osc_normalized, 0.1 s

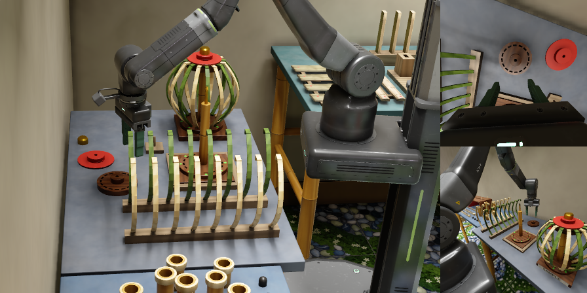R 623 166 873, 0 -1 -100, 54 -84 1, 61. Base. Camera 410 1807 1742, 0 -89 -46, -100 -2 5

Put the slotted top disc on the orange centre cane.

[0.060, 0.021, -0.100, -0.003, -0.001, 0.049, -0.10, 0.000, 0.000, 0.000]
